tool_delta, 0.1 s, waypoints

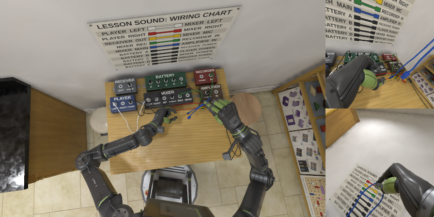R 168 672 165, -62 41 67, -27 -91 31, 0, tips 15 41 125, 17 51 125, 7 45 63, -10 43 56, -22 42 51. L 62 934 168, 79 61 9, 12 0 -99, 5, tips 15 -32 124, 16 -62 125, 6 -43 75, -10 -40 66, -21 -39 60. Base. Camera 1965, 0 98 21, 100 0 0

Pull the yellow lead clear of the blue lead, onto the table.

R500501500500501500501t501516494i502486495m500500500r500500500l500500500 L491501521508504495501t500500500i500500500m500500500r500500501l501500500 B500500500
